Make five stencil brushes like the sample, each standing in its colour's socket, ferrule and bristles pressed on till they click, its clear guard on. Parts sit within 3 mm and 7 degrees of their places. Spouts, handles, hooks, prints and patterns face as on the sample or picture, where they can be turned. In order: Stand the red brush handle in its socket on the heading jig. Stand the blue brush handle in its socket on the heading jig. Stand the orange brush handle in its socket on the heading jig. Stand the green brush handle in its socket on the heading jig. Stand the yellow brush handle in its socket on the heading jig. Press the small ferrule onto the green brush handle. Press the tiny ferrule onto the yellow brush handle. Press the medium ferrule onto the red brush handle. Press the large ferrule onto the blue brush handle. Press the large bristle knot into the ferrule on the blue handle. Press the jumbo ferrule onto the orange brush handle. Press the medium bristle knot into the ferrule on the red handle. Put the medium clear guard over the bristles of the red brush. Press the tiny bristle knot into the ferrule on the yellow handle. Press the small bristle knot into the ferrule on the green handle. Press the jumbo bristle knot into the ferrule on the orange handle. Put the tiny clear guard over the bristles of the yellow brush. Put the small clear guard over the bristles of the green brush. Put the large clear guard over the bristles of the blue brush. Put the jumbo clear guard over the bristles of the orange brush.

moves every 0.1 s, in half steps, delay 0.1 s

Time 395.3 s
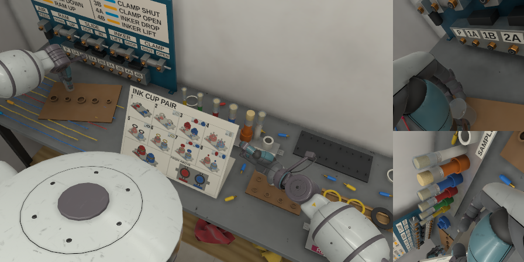C553 R539718405418474551504586550012t524536633i526580636m509555593e623689258 L361750511499600500557500418030t522468653i534418654m509418654e325663390

L503424499
L510412496
L524414490500502500500
L546430483500506500500
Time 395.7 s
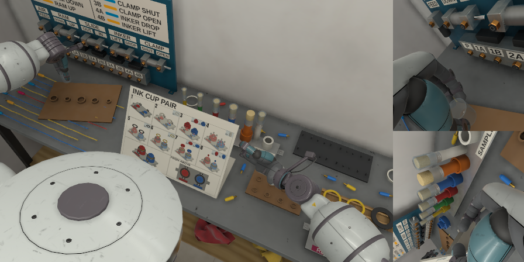C553 R539718405418474551504586550012t524536633i526580636m509555593e623689258 L364733510500600500557500418030t522468653i534418654m509418654e323661388

L568448477498510499500
L586466471498510499500
L596476467500510500500
L602482463500512500500
